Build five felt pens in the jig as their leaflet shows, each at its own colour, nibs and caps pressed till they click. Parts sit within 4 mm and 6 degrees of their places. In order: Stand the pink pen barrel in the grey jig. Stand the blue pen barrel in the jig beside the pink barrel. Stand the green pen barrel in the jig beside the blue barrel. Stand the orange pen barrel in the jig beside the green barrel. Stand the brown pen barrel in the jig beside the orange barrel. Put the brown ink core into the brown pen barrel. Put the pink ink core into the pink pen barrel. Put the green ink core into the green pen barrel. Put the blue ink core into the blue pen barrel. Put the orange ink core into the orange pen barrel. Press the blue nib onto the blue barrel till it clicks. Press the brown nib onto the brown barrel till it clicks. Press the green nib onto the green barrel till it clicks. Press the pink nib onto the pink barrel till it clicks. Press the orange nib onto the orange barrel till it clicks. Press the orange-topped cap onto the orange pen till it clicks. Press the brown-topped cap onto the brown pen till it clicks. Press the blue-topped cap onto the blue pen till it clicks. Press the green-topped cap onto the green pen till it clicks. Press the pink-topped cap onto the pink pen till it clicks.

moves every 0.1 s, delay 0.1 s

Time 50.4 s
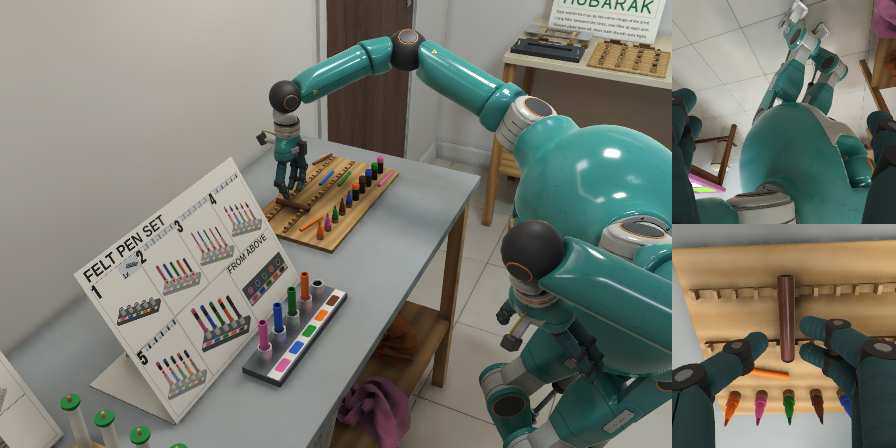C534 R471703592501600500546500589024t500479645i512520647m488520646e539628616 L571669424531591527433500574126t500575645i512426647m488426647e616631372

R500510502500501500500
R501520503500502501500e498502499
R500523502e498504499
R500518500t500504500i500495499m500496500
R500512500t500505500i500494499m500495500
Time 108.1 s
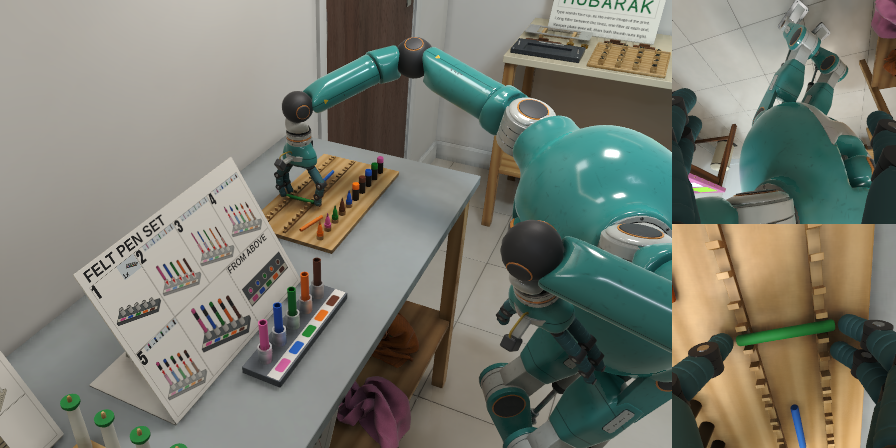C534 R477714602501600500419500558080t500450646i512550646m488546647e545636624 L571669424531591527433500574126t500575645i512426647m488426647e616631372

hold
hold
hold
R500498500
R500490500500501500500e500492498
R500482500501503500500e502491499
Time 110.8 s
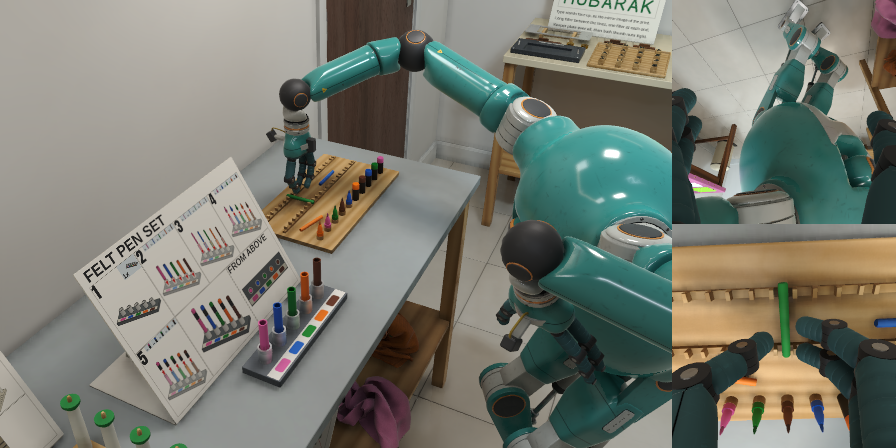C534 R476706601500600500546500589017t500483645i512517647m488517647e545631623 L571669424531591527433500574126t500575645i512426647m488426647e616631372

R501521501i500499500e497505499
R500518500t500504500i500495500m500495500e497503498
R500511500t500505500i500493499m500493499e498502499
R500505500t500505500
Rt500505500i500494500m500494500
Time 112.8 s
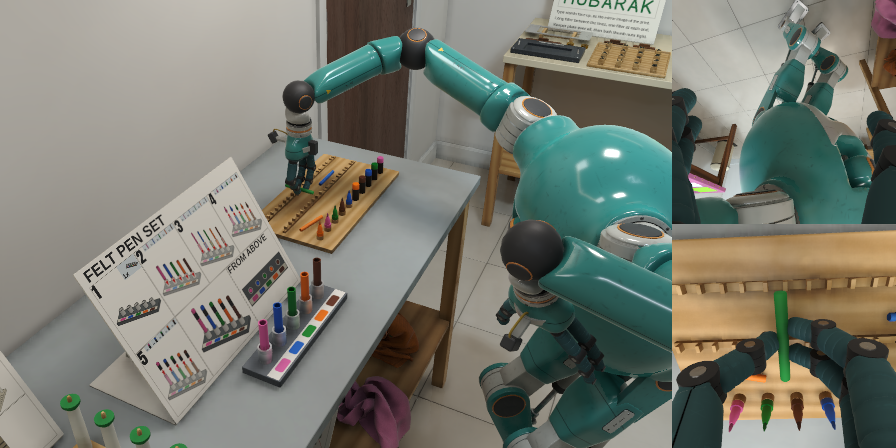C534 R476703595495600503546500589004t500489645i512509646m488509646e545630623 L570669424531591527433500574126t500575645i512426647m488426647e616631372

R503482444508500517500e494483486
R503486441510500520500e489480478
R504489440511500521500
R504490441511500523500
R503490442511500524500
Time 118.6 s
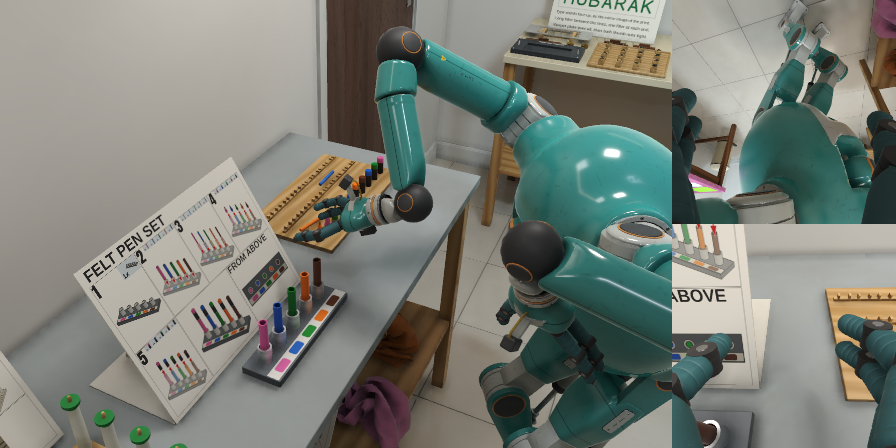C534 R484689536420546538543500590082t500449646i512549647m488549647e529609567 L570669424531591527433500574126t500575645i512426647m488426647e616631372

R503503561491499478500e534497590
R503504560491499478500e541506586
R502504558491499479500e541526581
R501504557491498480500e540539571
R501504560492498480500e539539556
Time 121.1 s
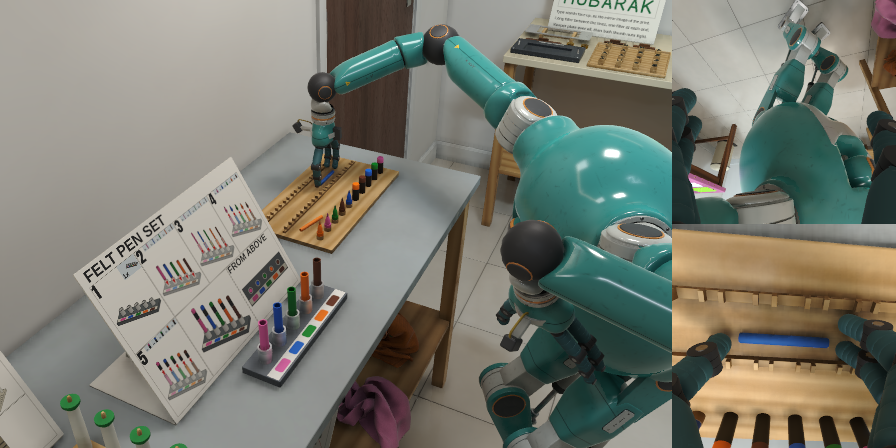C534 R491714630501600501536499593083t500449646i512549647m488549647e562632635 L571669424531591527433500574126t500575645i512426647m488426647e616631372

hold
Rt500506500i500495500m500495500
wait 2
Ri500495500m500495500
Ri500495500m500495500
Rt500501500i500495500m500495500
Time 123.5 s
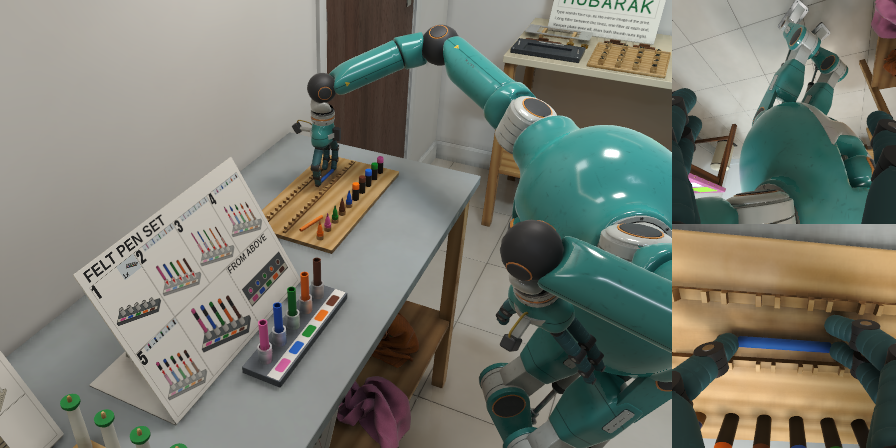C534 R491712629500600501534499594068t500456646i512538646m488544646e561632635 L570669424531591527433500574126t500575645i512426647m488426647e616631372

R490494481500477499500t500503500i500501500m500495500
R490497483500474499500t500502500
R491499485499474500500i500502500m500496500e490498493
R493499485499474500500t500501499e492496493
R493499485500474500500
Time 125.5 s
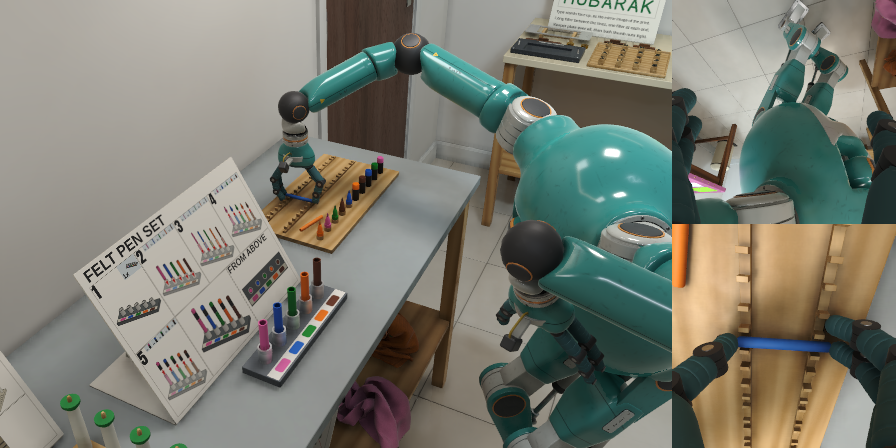C534 R475713600500600501406500534069t500455645i512539646m488544647e543633621 L571669424531591527433500574126t500575645i512426647m488426647e616631372

hold
hold
R501501500t500502500i500499500m500497500
Rt500499500i500499500m500500501
Rt500498500i500501500m500502500
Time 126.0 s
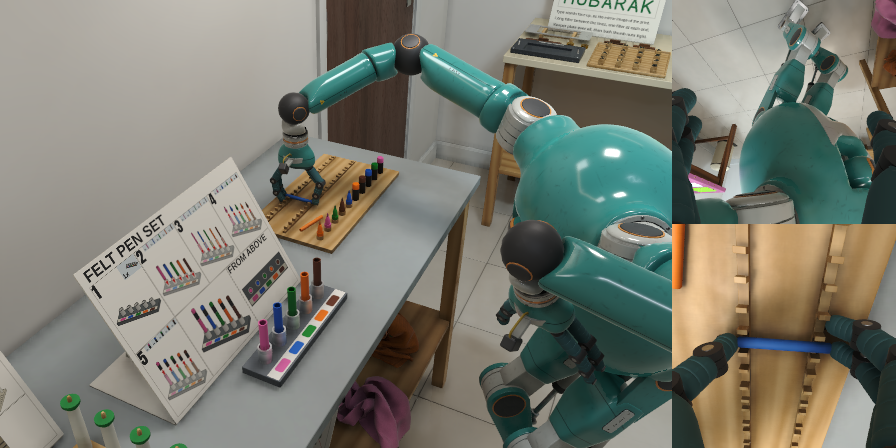C534 R475713600500600500406500534069t500455645i512540646m488544646e542633621 L571669424531591527433500574126t500575645i512426647m488426647e616631372

Rt500497500i500503500m500503500
Rt500496500i500504500m500504500
Rt500495500i500510500m500505500
Ri500508500m500503500
Rt500498500
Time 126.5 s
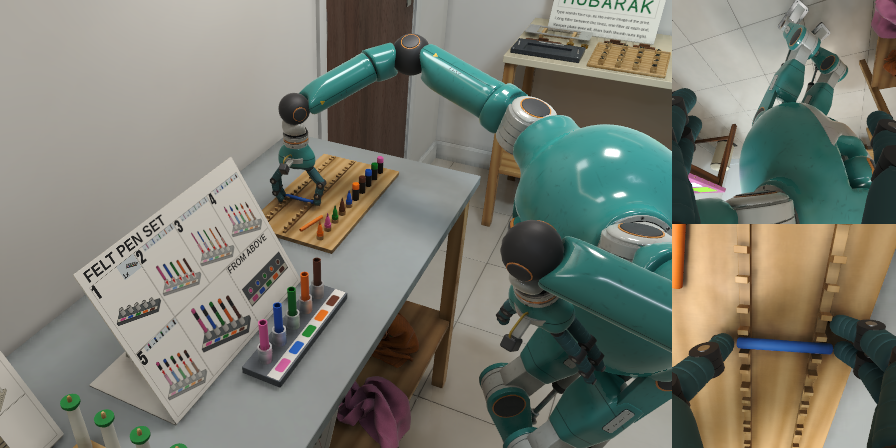C534 R475714600500600500406500534078t500451645i512544646m488549647e543633621 L571669424531591527433500574126t500575645i512426647m488426647e616631372

Ri500502500
hold
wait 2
R500499500500506500500t500509500i500491500m500492500
R500496500500517500500t500513500i500487500m500489500
R500494501500526500500i500487500m500488500
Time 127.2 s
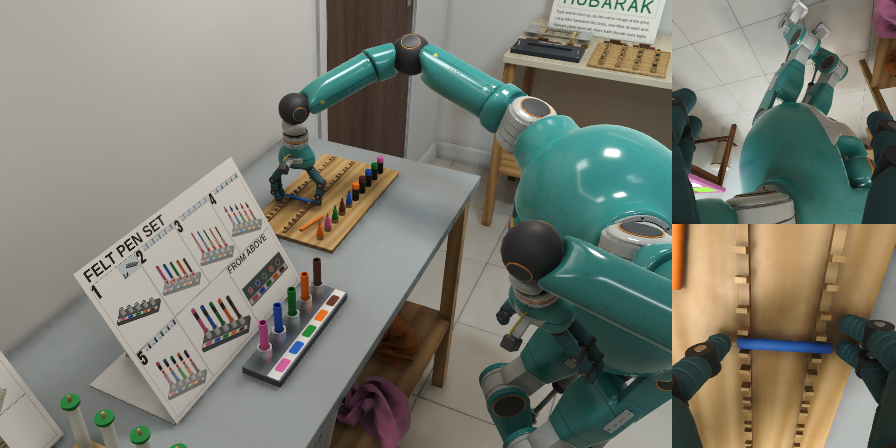C534 R475713600501600500407500537081t500450645i512549646m488549647e543633621 L571669424531591527433500574126t500575645i512426647m488426647e616631372

R500494501500528500500t500495500i500488500m500501500
R500495501500528500500i500488500m500504500e502494499
R501496501500528500500i500488500
R501496500500528500500i500488500
R501496501500528500500i500488500
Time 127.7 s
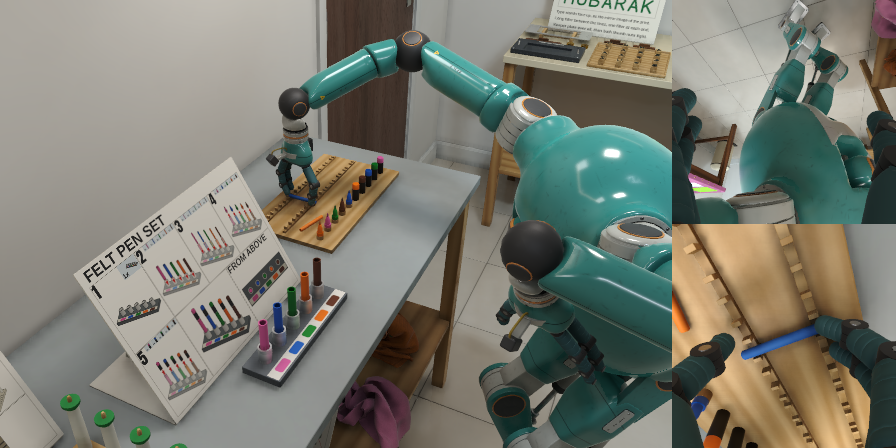C534 R475711600500600500437500578068t500452646i512530646m488545647e543631621 L570669424531591527433500574126t500575645i512426647m488426647e616631372

R500497501500528500500t500504500i500501500m500498500
R500497500500527500500t500508500i500500499m500494500
R500496500500527500500t500508500i500496500m500493500
R501496500501528500500t500512500i500496500m500488500e499494497
R501496501501528499500t500512500m500488500
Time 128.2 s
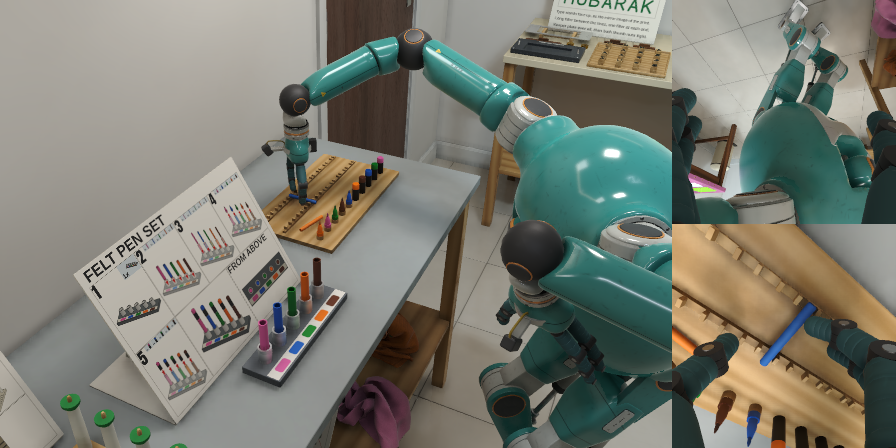C534 R475709600500600499485501599058t500457646i512523646m488541647e544630621 L570669424531591527433500574126t500575645i512426647m488426647e616631372

R500495500500528500500t500512500i500497500m500488500
R500495501500528500500t500512500m500487500
R501494501500528500500t500512500m500487500
R500495501500521500500t500506500i500499500m500496500
R500498500500510500500t500504499i500496500m500497499
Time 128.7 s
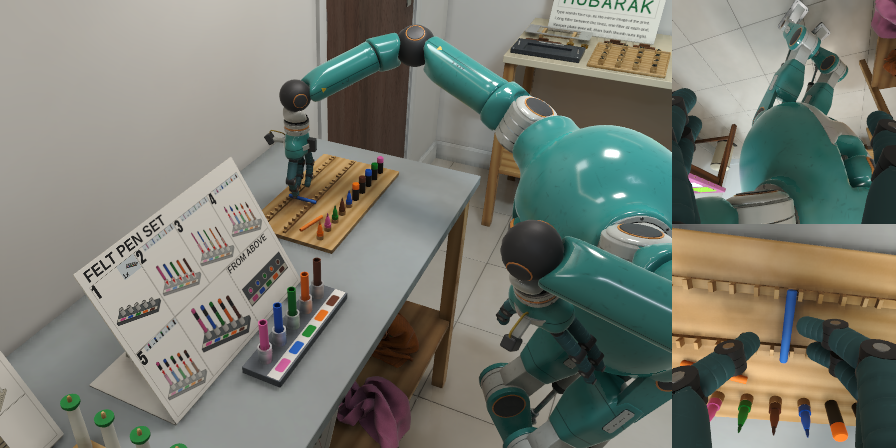C534 R476706601500600499538500592029t500474646i512518646m488524647e545628621 L571669424531591527433500574126t500575645i512426647m488426647e616631372

Rt500503500i500500501m500496500
Rt500503499i500499500m500497499
Rt500505499i500498499m500495499
R501505501t500501500i500500499m500499500
R502515502501500500500t500503499i500498499m500497499
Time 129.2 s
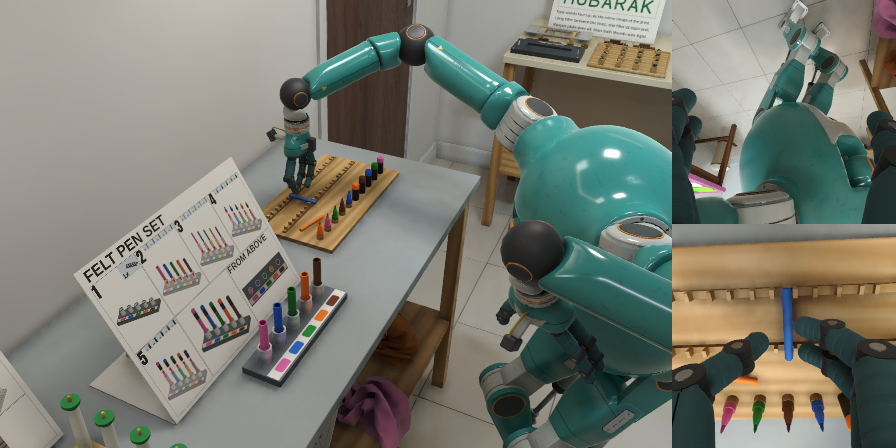C534 R476705601500600499546501589020t500480645i512516646m488518646e545627621 L571669424531591527433500574126t500575645i512426647m488426647e616631372

R502521502501501500500t500501501i500502501m500500501
R501520501t500502500i500499500m500498500e496502497
R500514501t500501501i500499501e497502498
R500507500t500504500i500496500m500495500e498502499
Ri500496500
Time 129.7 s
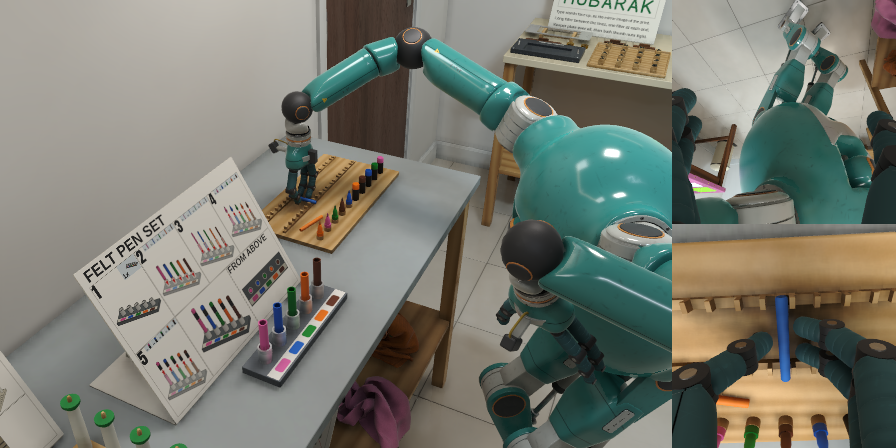C534 R476714601500600500547500588016t500483645i512515646m488516646e543629620 L570669424531591527433500574126t500575645i512426647m488426647e616631372

R500502500t500504500i500495500m500496500
Rt500504500i500495500m500495500
Rt500504500i500495500m500495500
Rt500505500i500495500
Rt500501500i500494500m500499500
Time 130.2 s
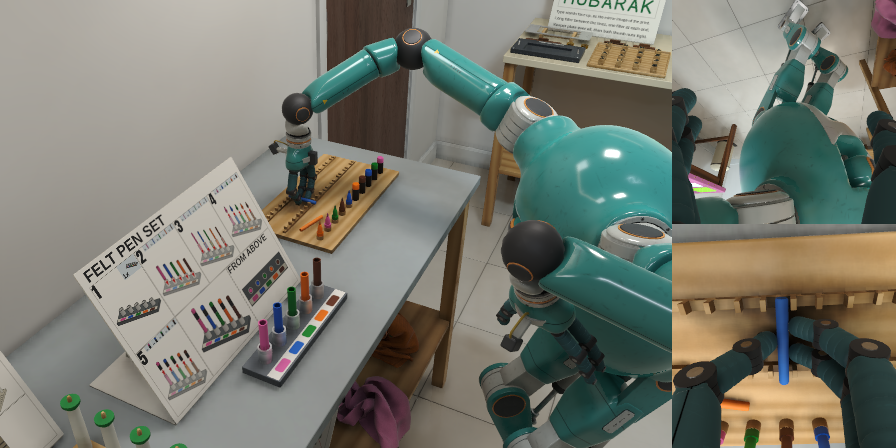C534 R476714601500600500547500588007t500486646i512511647m488510647e543629620 L571669424530591527433500574126t500575645i512426647m488426647e616631372

Rt500502499i500498499
Rt500506497i500494497m500495498
Rt500512495i500492496m500491496
R500501500t500514493i500489495m500489495
R501497501t500513494i500490496
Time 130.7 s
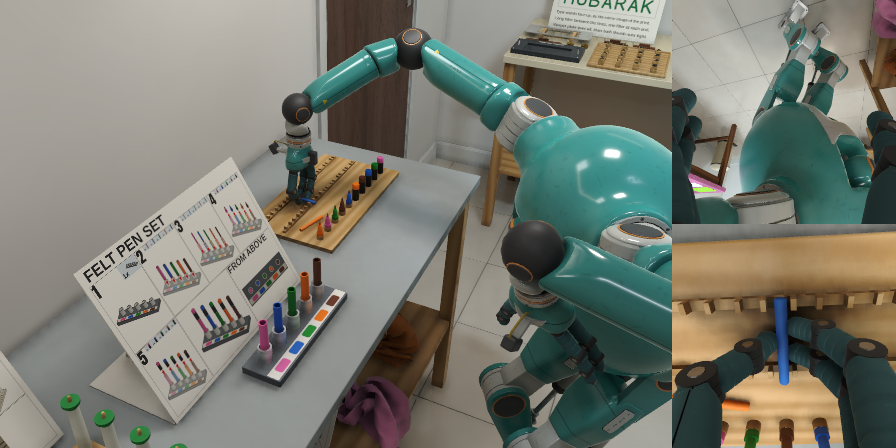C534 R476714601500600500547500588005t500487645i512509647m488509647e543629620 L571669424531591527433500574126t500575645i512426647m488426647e616631372

R500488501
R499477500
R499468496501500501500
R500459490502500503500
R500458476504499507500
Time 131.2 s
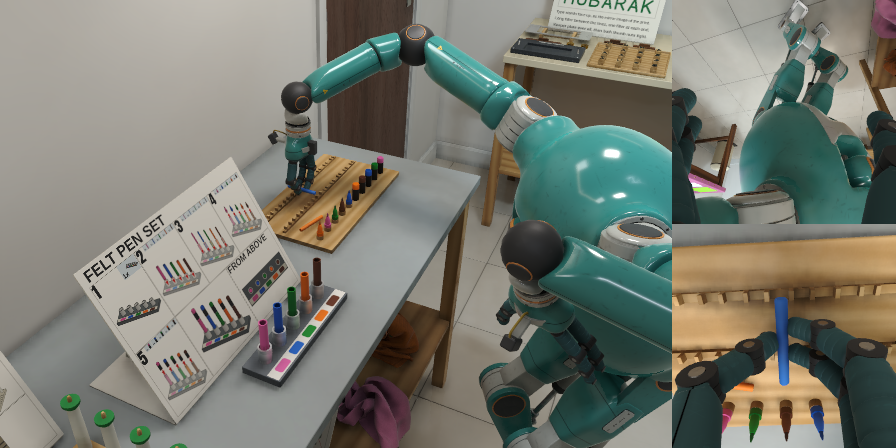C534 R476706601499600501547500588004t500488645i512509646m488509646e545627621 L571669424531591527433500574126t500575645i512426647m488426647e616631372

R500463460506500512500
R500473448508500515500
R500484441509500516500
R500491438510499518500
R500494437510499520500
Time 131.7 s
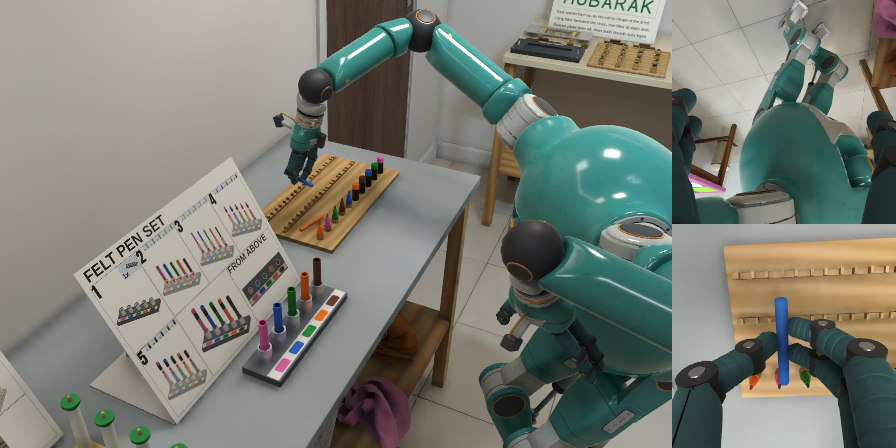C534 R475688579477596513547499588004t500488645i512509646m488509646e546617616 L571669424531591527433500574126t500575645i512426647m488426647e616631372

R501495437510500521500
R501496438511500522500
R500496438512499523500
R500496438512499523500e480493422
R500496438511500523500e486499416
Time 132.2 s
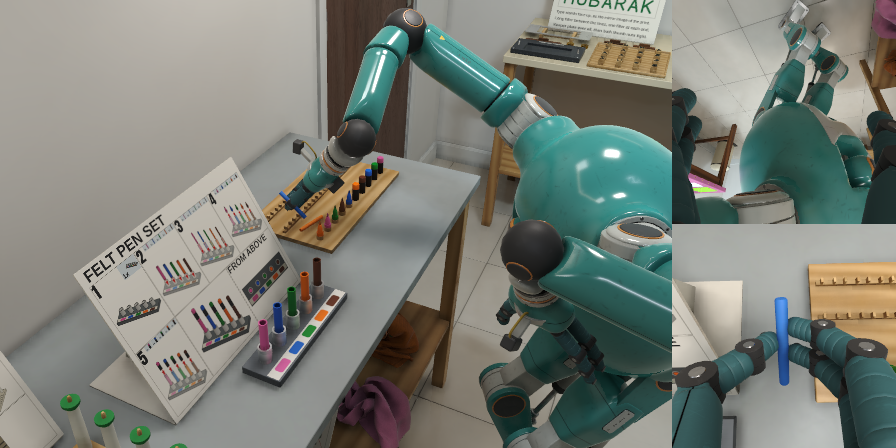C534 R474684545441574532546498589004t500488645i512509646m488509646e533610588 L571669424531591527433501574126t500575645i512426647m488426647e616631372

R499496438511499523500e492508415
R499497438511499522500e498517416
R498496438511499521500e506522418
R498497438510499520500
R499497438509499518500
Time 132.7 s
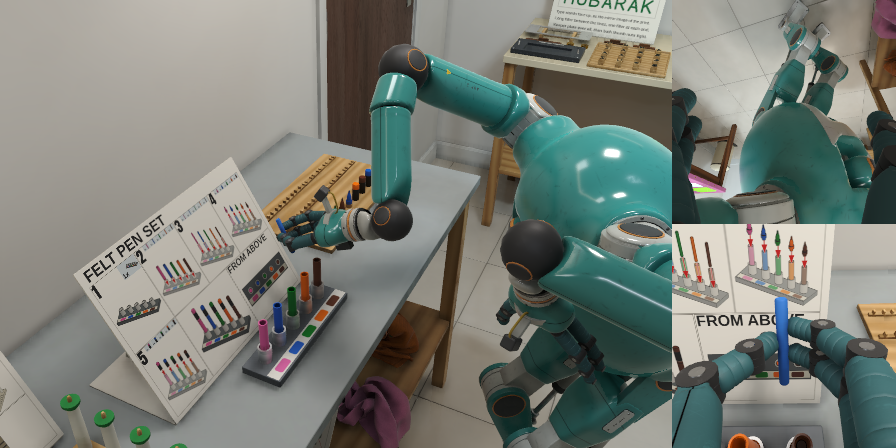C534 R472681511418536544546497589004t500488645i512509646m488509646e530615543 L570669424531591527433501574126t500575645i512426647m488426647e616631372

R499497442508498515500
R499498448506498513500
R499502459505499509500
R499506471503499506500
R499506483
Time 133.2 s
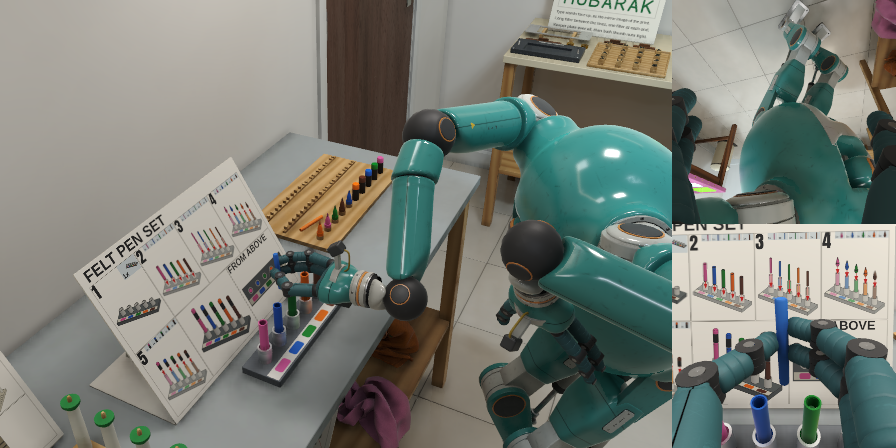C534 R471679481412507547547497588004t500488645i512509646m488509646e539634514 L571669424531591527433500574126t500575645i512426647m488426647e616631372

hold
R500501499
hold
hold
R498503500501500502500
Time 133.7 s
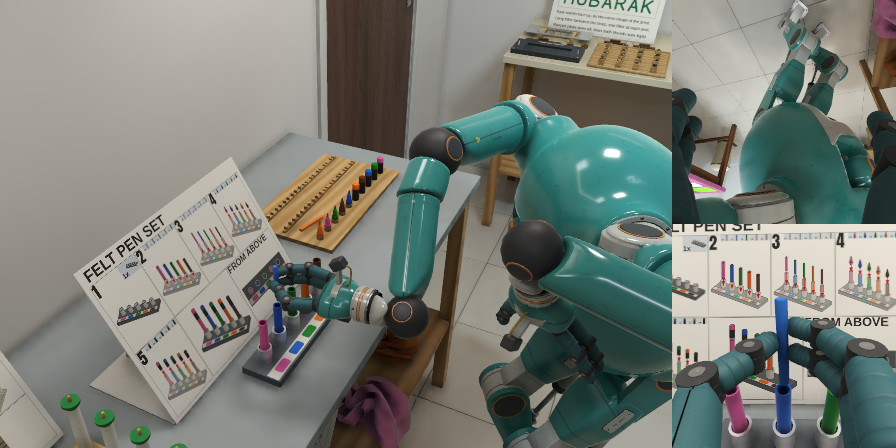C534 R471681477411504546546497589004t500488645i512509646m488509646e541638510 L571669424531591527433500574126t500575645i512426647m488426647e616631372

R497505500501500504500
R499507500
R500507500
R500507500
R500507500
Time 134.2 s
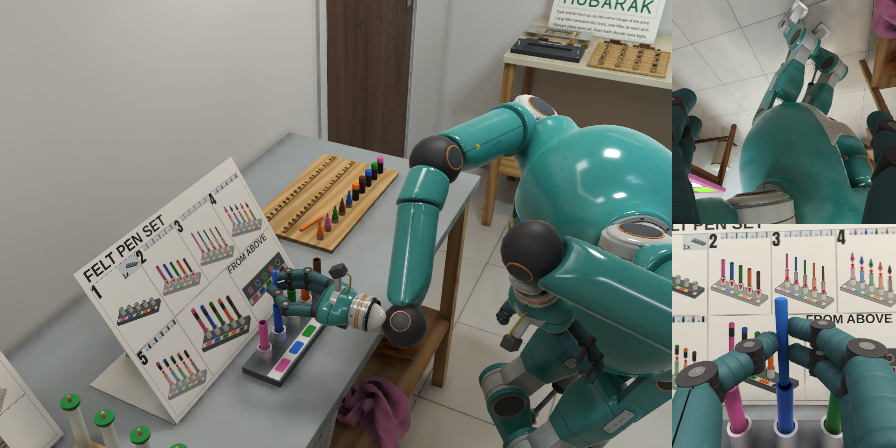C534 R470684477411500546546498589004t500488645i512509646m488509646e541642509 L571669424531591527433500574126t500575645i512426647m488426647e616631372

R500508500
R500509500
R500510500
R500510500
R500506500t500512495m500489495
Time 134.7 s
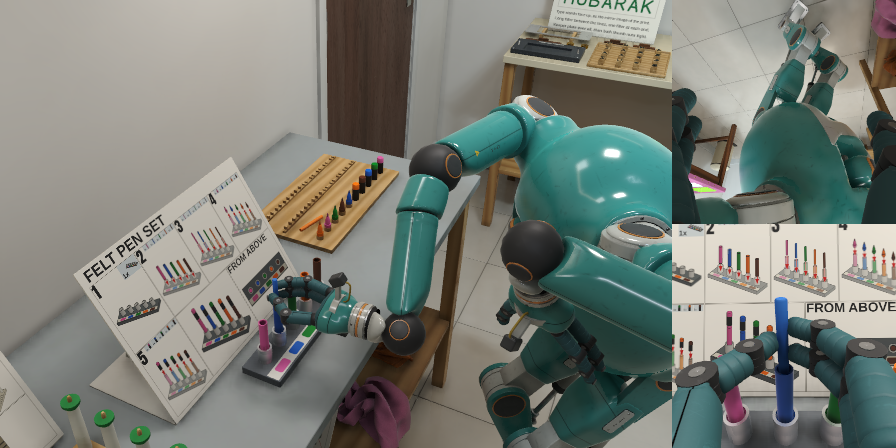C534 R470689477411500546546498589004t500488645i512509646m488509646e541646508 L571669424531591527433500574126t500575645i512426647m488426647e616631372

hold
hold
Rt500506498i500495498m500494498
Rt500501500i500500501m500500501
Rt500499500i500502500m500502500
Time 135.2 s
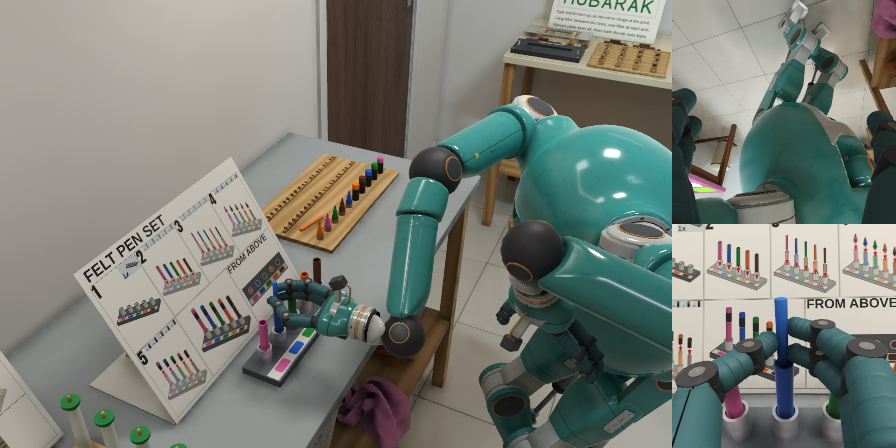C534 R470689477411500546546498589004t500488645i512509646m488509646e541647508 L571669424531591527433500574126t500575645i512426647m488426647e616631372

Rt500498500i500503500m500503500
Rt500496499i500504499m500504499
Rt500494500i500506500m500507500
Rt500496500
Rm500504500
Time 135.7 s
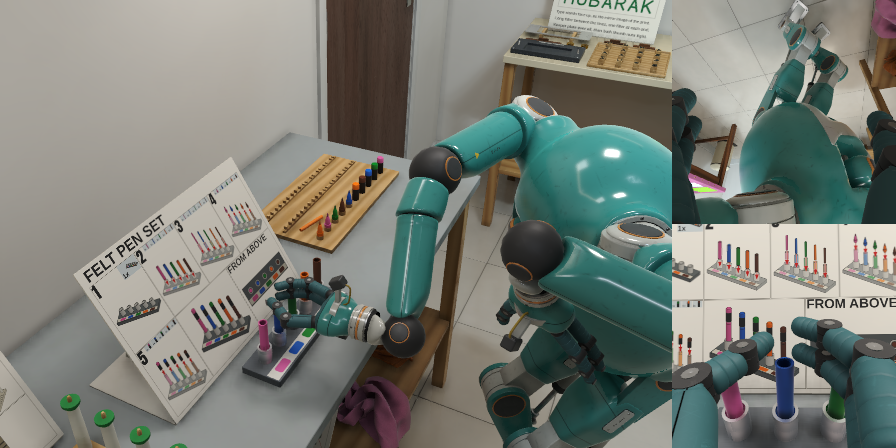C534 R470689477411500546546498589015t500482645i512515647m488515646e541647508 L571669424531591527433500574126t500575645i512426647m488426647e616631372

hold
hold
hold
hold
R503496500
R507487500
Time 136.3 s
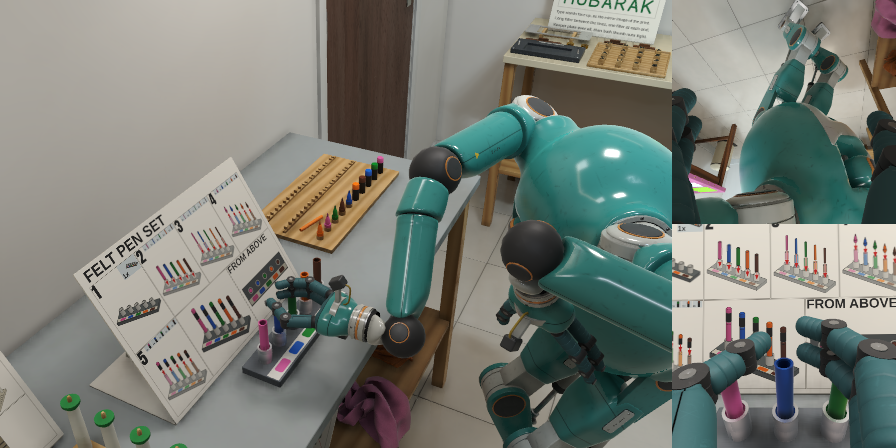C534 R470689477411500546546498589019t500481645i512517647m488517646e541647508 L571669424531591527433500574126t500575645i512426647m488426647e616631372

R510483509499501497500
R510487526497501493500
R509492542494502488500t500492500i500509500m500508500
R507499552491502483500t500483500i500517500m500517500
R504504556489503480500t500476500i500524500m500524500
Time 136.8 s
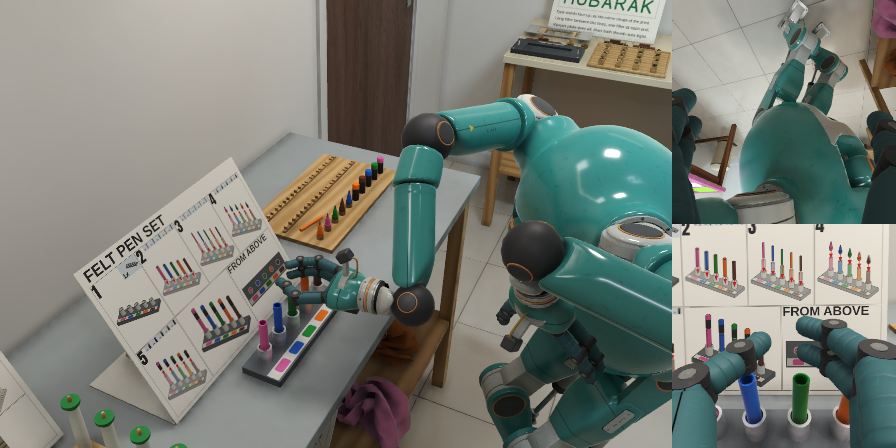C534 R475684487412512546546498589021t500480645i512518647m488518646e536631518 L571669424531591527433500574126t500575645i512426647m488426647e616631372

R503506557488503477500t500474500i500526500m500526500
R503507555488503476500t500482500e485474570
R502506552488503476500e491480570
R502506549487504477500i500504499
R502506548487504477500
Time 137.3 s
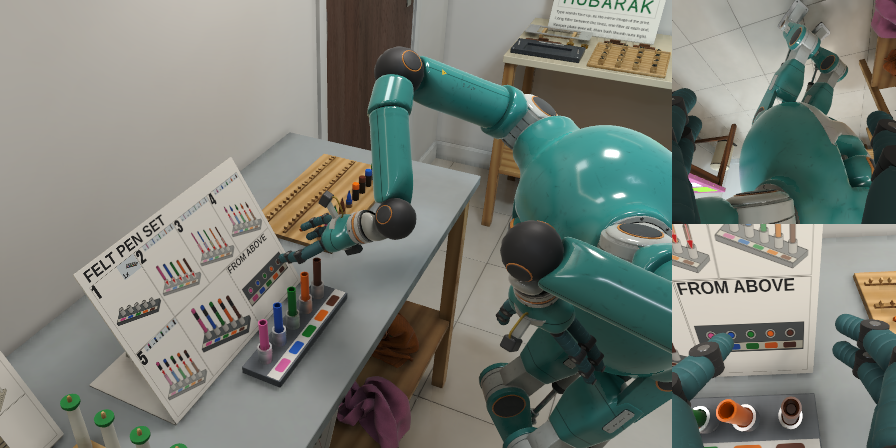C534 R477688517428555542549498587080t500450646i512548647m488548647e527615554 L571669424531591527433500574126t500575645i512426647m488426647e616631372

R501507549487503476500
R500506549487502477500
R501507551487503477500
R501507552486503477500e518511559
R500508554486502478500e519514552
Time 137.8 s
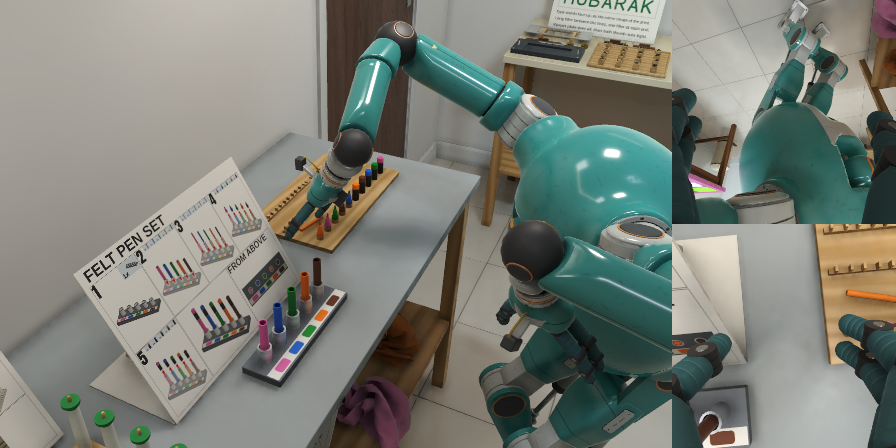C534 R479692543462589526553498585082t500450646i512549646m488549647e531616593 L571669424531591527433500574126t500575645i512426647m488426647e616631372

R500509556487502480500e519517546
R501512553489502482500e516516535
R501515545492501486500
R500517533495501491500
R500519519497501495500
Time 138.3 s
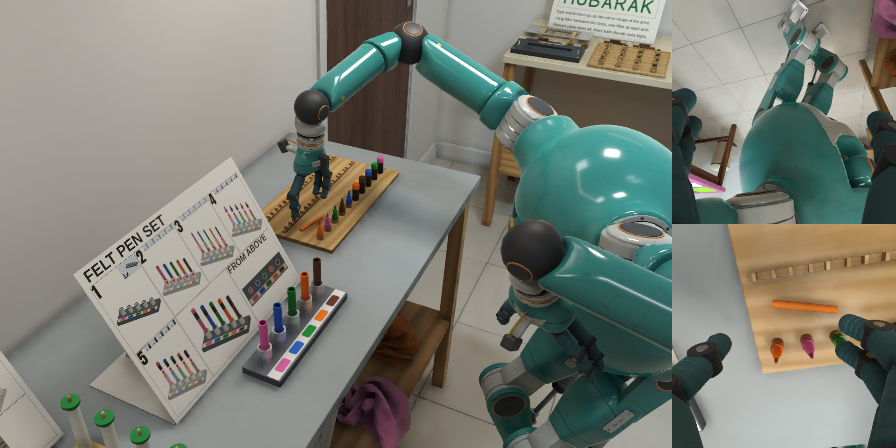C534 R481699571496600504555499583082t500450646i512549646m488549647e540625615 L571669424530591527433500574126t500575645i512426647m488426647e616631372

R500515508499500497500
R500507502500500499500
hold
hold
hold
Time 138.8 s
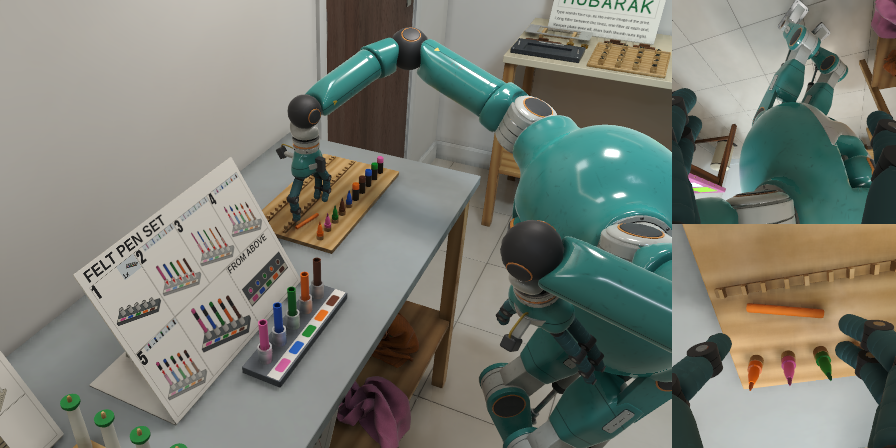C534 R482705577501600501556499583082t500450646i512549646m488549647e541628617 L571669424531591527433500574126t500575645i512426647m488426647e616631372

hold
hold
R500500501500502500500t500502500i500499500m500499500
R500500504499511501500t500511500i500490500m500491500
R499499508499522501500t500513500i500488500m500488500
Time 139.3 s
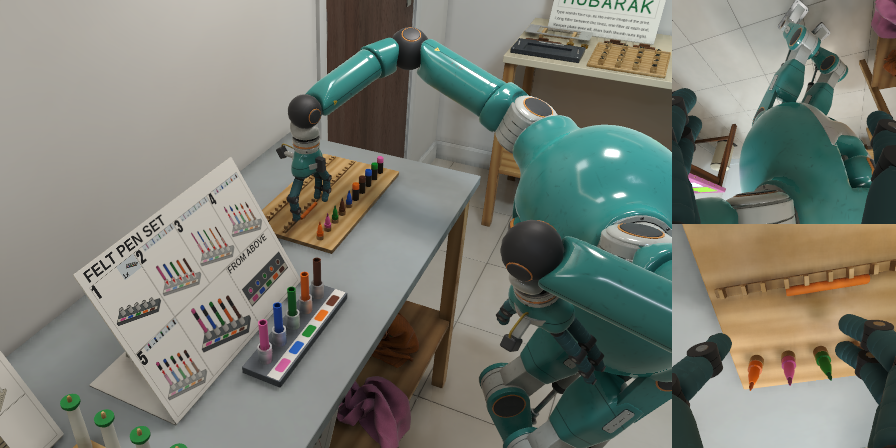C534 R482705577501600501557499582082t500450646i512549646m488549647e541628617 L571669424531591527433500574126t500575645i512426647m488426647e616631372

R499499509499527501500t500510500i500488500m500488500
R499500508499528502500t500507500i500488500m500488500
R499500506499527502500t500511500i500488500m500488500
R499500506499527502500t500512500i500488500m500488500e505496503
R499500506499527502500t500512500i500488500m500488500e506494503
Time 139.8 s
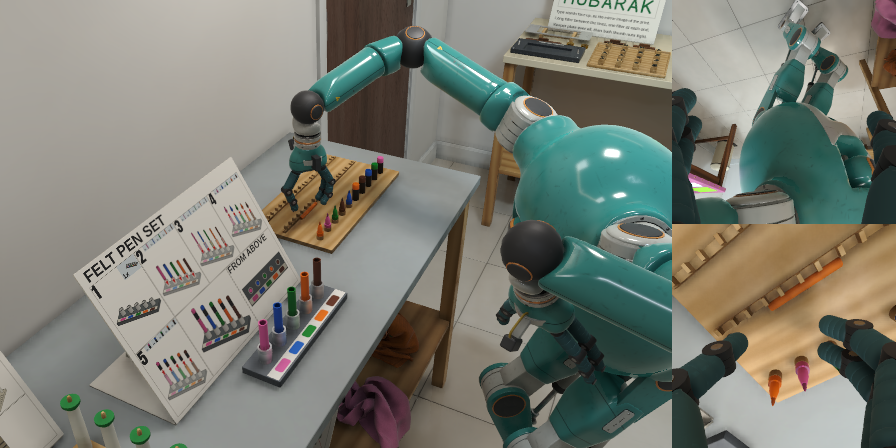C534 R481704581498600499588503547051t500465646i512533647m488533647e543628620 L571669424531591527433500574126t500575645i512426647m488426647e616631372

R500500506499527502500t500513500i500488500m500488500
R499500506500528502500t500503499i500499500m500498500
R499500506500528502500t500507498i500495499m500495499
R499499505500527502500t500502500i500498500m500499500
R499499506501527502500t500506499i500495499m500495499
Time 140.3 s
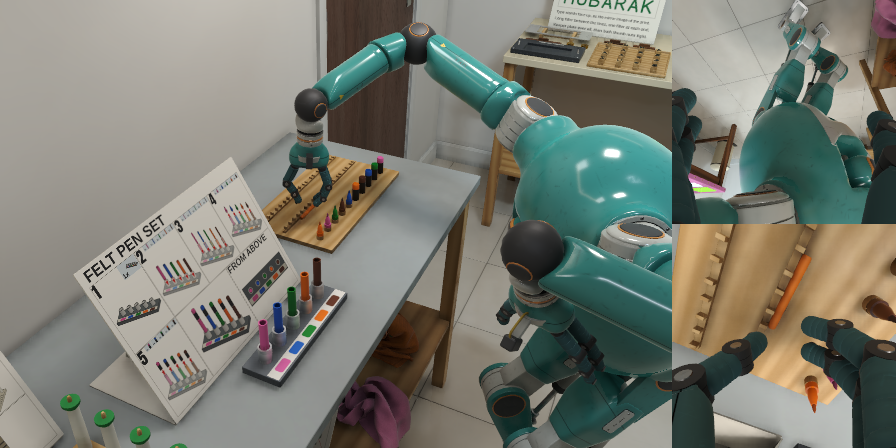C534 R481704584493600500600507497026t500478645i512521646m488521647e546626621 L571669424531591527433500574126t500575645i512426647m488426647e616631372

R499500508501527502500t500509497i500493498m500493498
R499500509501525502500t500501500i500499500m500499500
R499500505501516501500t500503499i500497499m500497499
R500500501t500497502i500501501m500501501
Rt500501500i500499500m500498500
